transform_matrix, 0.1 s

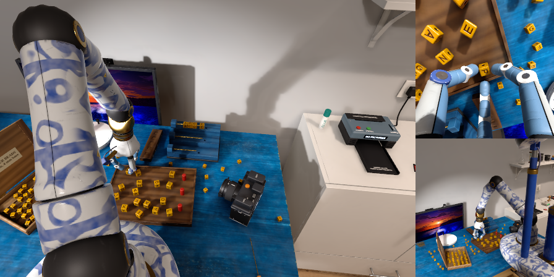R 487 129 49, 0 8 -100, 77 63 6, 25, tips 0 -20 147, 18 10 147, -18 11 146. Base. Camera -78 -167 731, 73 3 -68, 7 -100 3
matrix: -0.633 0.774 0.003 0.487 0.772 0.630 0.084 0.129 0.064 0.056 -0.996 0.049; gripper: 0.025; thumb: 0.000 -0.020 0.147; index: 0.018 0.010 0.147; middle: -0.018 0.011 0.146
base: 0.000 0.000 0.000

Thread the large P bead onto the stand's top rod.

matrix: -0.632 0.775 0.004 0.487 0.772 0.630 0.085 0.129 0.063 0.056 -0.996 0.037; gripper: 0.026
